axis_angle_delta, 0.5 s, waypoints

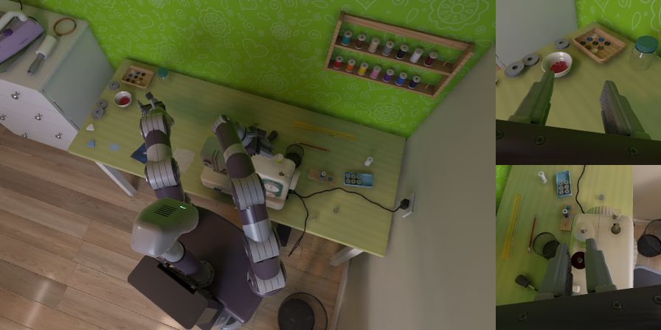R 425 41 350, 35 -62 -70, -87 -50 0, 20. L 392 681 175, 29 86 -42, 87 -42 -27, 56. Base. Camera -65 -207 1464, 33 23 -92, 57 -82 -1

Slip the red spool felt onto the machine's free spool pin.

right position: 0.0 0.0 -1.9; rotation: -0.01 0.01 -1.00 10.9; gripper: 1.7
left position: 0.0 0.0 0.0
base: 0.0 0.0 0.0
